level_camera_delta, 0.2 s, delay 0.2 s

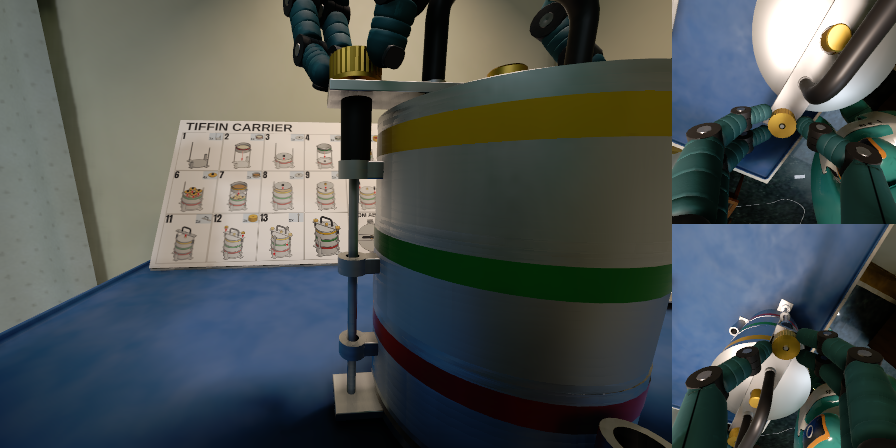R 180 -68 158, -1 100 1, 53 1 -85, 22, tips 0 -20 146, 12 20 147, -12 19 147. L 12 -67 142, 0 100 1, 53 1 -85, 23, tips 0 20 146, 12 -20 147, -12 -19 147. Base. Head 16 11. Camera 153, 0 18 98, 100 0 0

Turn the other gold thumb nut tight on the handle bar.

R500500499501447500481t500512496i500491497m500491497 L500501501500447500481t500493497i500505498m500506497
